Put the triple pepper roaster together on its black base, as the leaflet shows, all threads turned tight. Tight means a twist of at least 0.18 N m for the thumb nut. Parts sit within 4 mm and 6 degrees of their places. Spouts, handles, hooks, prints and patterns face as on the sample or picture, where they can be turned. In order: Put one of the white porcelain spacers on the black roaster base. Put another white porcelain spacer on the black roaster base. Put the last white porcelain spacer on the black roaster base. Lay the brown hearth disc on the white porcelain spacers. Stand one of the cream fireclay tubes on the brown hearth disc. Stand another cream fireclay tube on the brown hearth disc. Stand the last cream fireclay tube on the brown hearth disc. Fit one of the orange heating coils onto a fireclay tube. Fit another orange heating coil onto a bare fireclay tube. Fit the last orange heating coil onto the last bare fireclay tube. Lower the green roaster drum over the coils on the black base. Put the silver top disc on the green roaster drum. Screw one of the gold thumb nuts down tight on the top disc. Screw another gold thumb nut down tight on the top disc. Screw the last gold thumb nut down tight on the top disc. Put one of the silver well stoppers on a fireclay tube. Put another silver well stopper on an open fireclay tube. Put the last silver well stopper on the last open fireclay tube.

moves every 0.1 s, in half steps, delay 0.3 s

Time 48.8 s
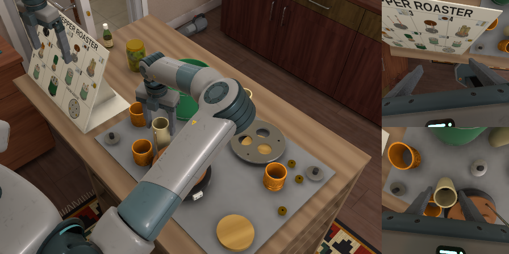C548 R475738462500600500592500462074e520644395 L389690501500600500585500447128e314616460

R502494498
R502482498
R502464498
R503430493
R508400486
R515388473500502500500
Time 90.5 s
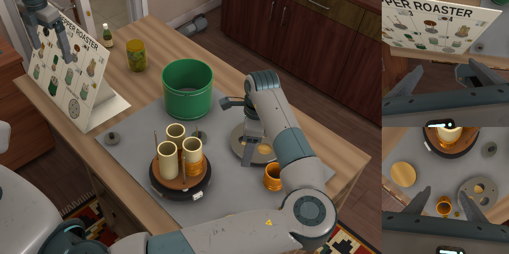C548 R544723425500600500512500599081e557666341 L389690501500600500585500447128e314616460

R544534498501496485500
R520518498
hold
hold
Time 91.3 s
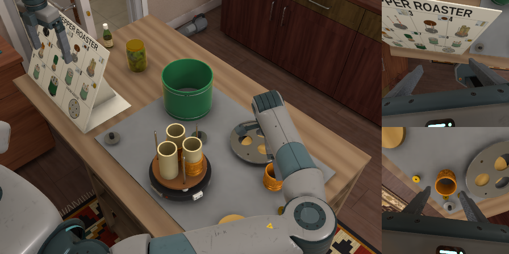C548 R567737424526597499505500600081e558672340 L389690501500600500585500447128e314616460

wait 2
R496510501
R496526501500498498500
R496544499
R498554498
R500550498
R500536498
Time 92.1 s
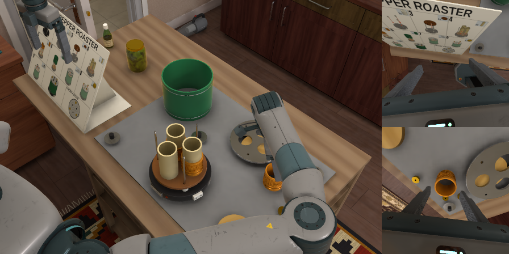C548 R567738424526597499505500600081e558673340 L389690501500600500585500447128e314616460

R500520498
hold
hold
hold
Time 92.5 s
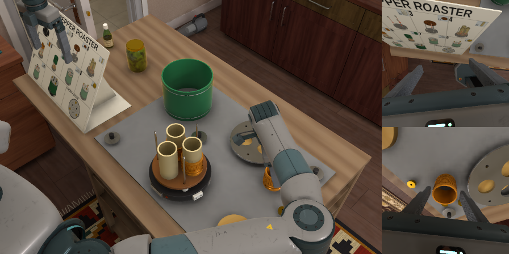C548 R567748424526596499504500600081e558677340 L389690501500600500585500447128e314616460

R498498498500500500479
hold
hold
hold
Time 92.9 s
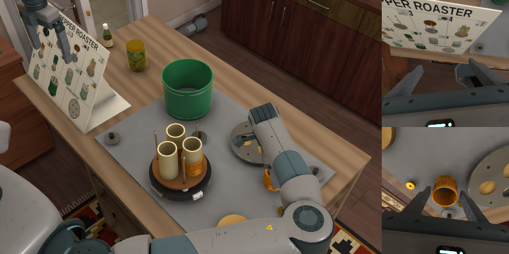C548 R567749424526596499504500600081e558677340 L389690501500600500585500447128e314616460

R500496498e499494504
R500484498e499490504
R498466498e497478507
R492432500e497472505
R482402499500498500500e494456503
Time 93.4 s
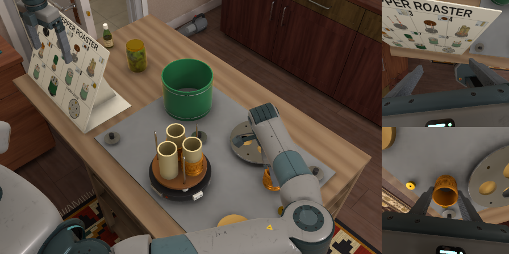C548 R567749424526596499504500600064e558677340 L389690501500600500585500447128e314616460

R463378499500494500500
R442372497500492500500
R422374497500488500500
R406384498498484500500
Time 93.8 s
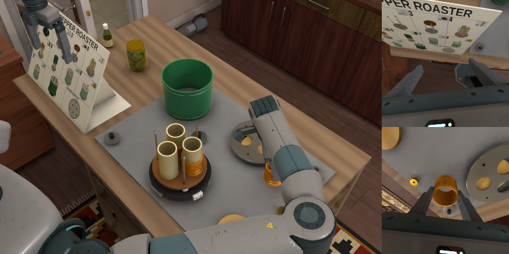C548 R566740424526596499503500600064e558672340 L389690501500600500585500447128e314616460

R391398496498478500500
R379410497498474500500
R371422496500470500500e477440529
R365430497500468500500e471426528
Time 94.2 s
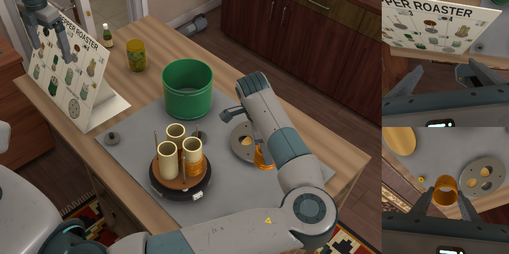C548 R554718424526596501497499600064e556662341 L389690501500600500585500447128e314616460

R359438497500466502500e466426535
R355446497498466502500e466438543
R353454496498466502500e465448552
R353460498498466502500e460452559
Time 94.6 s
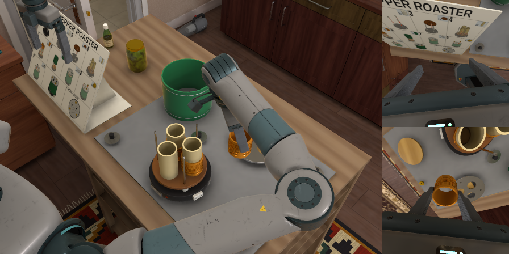C548 R536706424527596505482500598064e553652345 L389690501500600500585500447128e314616460

R355470497500468502500e457456563
R361486496500472502500e456462566
R383506496500478502500
R410524497498484502500
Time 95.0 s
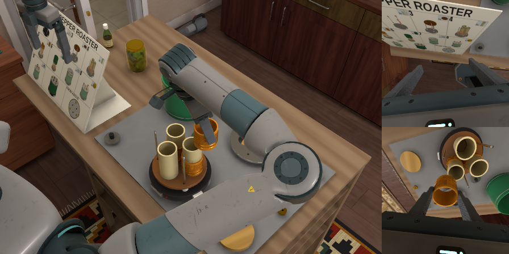C548 R512696424525596510463500593064e546641353 L389690501500600500585500447128e314616460

R444536496498490502500
R469538498
R487528496
hold
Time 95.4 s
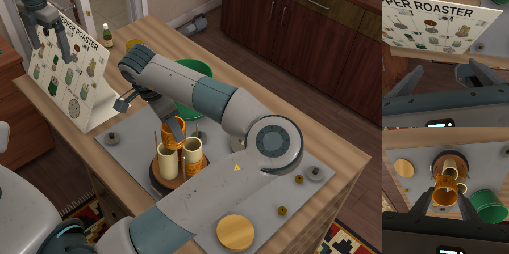C548 R488695423523596514448500585064e539636363 L389690501500600500585500447128e314616460

hold
hold
hold
hold
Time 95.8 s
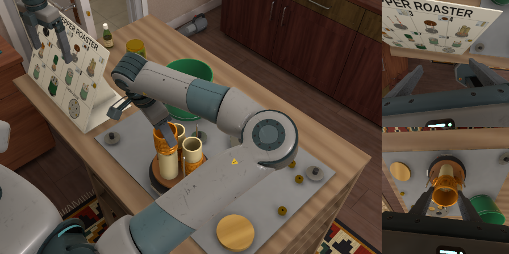C548 R484701423522597514446500584064e539638366 L389690501500600500585500447128e314616460

hold
hold
R501498496
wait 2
R502498498
hold
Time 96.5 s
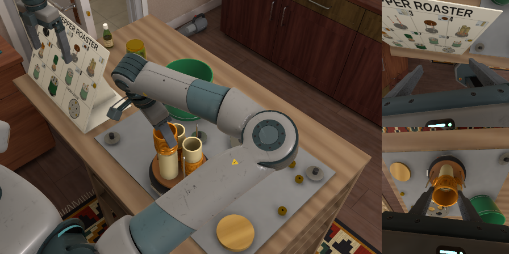C548 R484701423522597514446500584064e539638366 L389690501500600500585500447128e314616460

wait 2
R501502496502500500500
R503506495
R503514495
R502522498
R500532498
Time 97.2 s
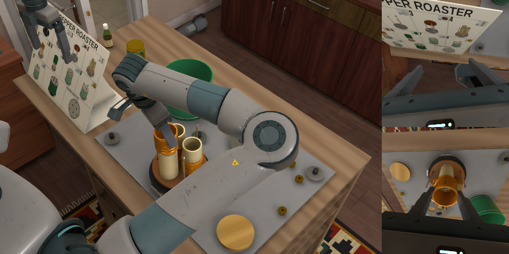C548 R484701423522596514446500584064e539638366 L389690501500600500585500447128e314616460

R500544498
R500562498e509532515
R499580496e510542519
R499590496e510550520
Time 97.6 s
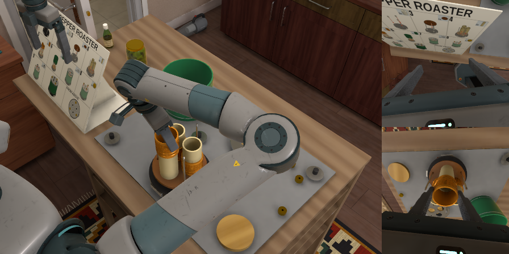C548 R484705423522596515446500584064e540640366 L389690501500600500585500447128e314616460

R499594496e510556522
R500584498
R500570498
R499550496
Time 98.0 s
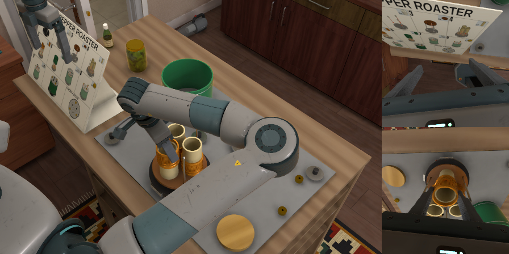C548 R484719423522596514446500584064e541646369 L389690501500600500585500447128e314616460

R499534496
hold
hold
R502500498
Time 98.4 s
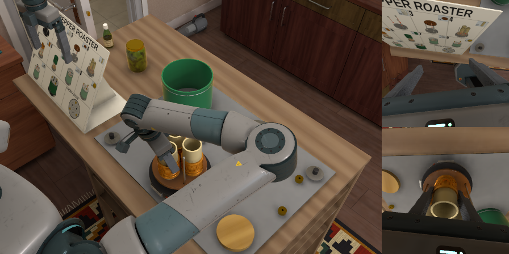C548 R484731423522596515446500584064e543654373 L389690501500600500585500447128e314616460

hold
hold
R500500498500500500511
hold
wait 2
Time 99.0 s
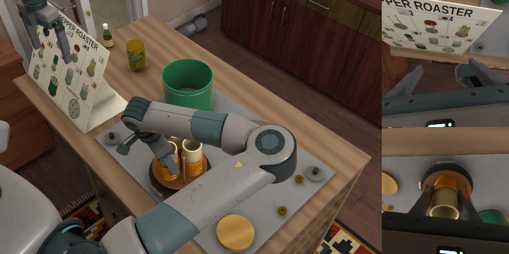C548 R484733423522596514446500584064e543656373 L389690501500600500585500447128e314616460

R500490498
R502474498
R502444498
R500408498
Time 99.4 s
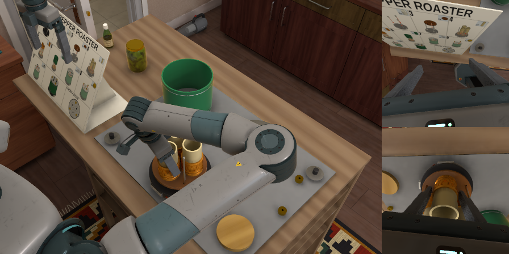C548 R484733423522596514446500584075e543656373 L389690501500600500585500447128e314616460

R500382502e488430472
R503370507e485426472
R506386521500502502500e484442481
R511418535498502502500
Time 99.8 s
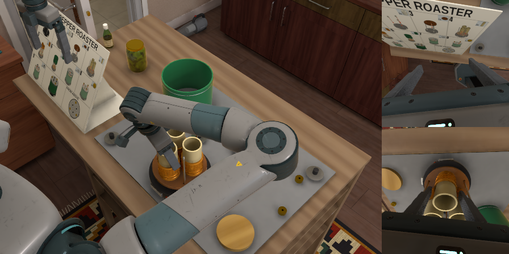C548 R484722423522596514446500584075e542652371 L389690501500600500585500447128e314616460

R518458560497506505500
R527490586495508507500
R534510614494512509500
R538522631494516513500e473536570
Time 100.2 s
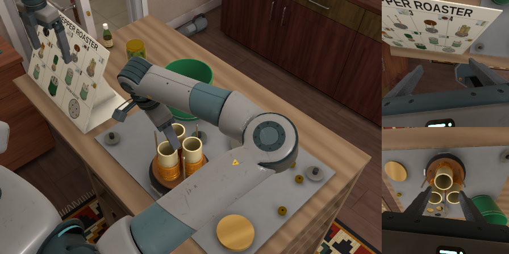C548 R486704428521597514447500585075e540641368 L389690501500600500585500447128e314616460

R539526639493518516500
R540528643495518515500
R540528643495518515500
R540530643497518515500
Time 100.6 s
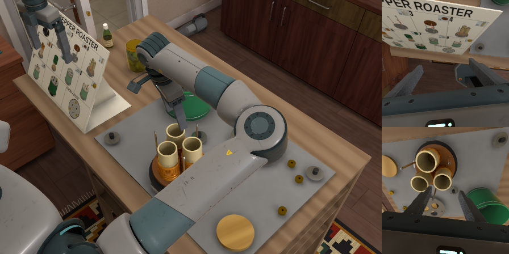C548 R491706448515599508453500588075e537645376 L389690501500600500585500447128e314616460

R538532635496516513500
R536534625498514511500
R531532608500512508500
R523530579501508506500
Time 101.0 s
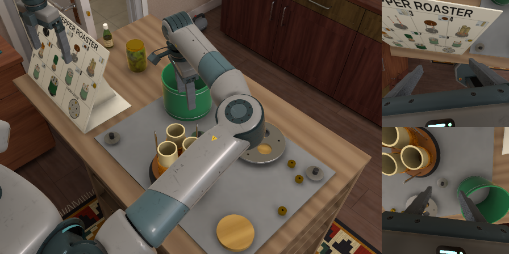C548 R497710469507600502462501592075e528652391 L389690501500600500585500447128e314616460

R516526550
R509516525502502500500
hold
hold
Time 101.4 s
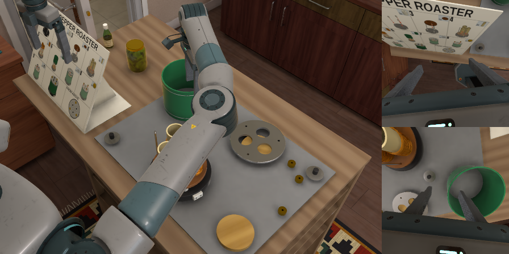C548 R503716490499600499469501595075e515659405 L389690501500600500585500447128e314616460

hold
R502510498502500500460
R502524498502500500460
R503544495502500500463
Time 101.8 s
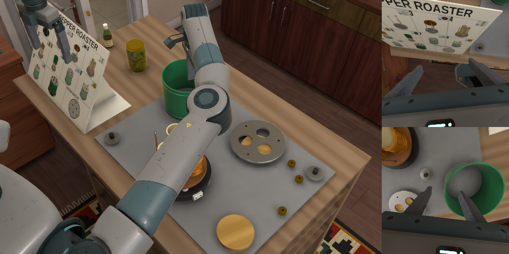C548 R503718493500600500470500595075e512660408 L389690501500600500585500447128e314616460

R501558496
R501564496
R500560498
R499546496
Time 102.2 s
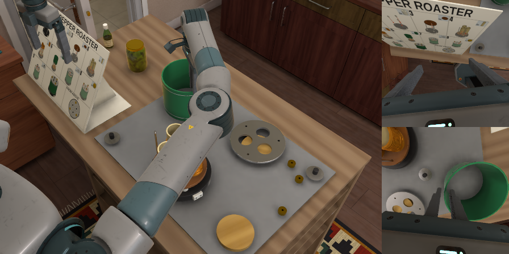C548 R504723493500600500470500595023e513662408 L389690501500600500585500447128e314616460

R499530496
R501516496
hold
hold
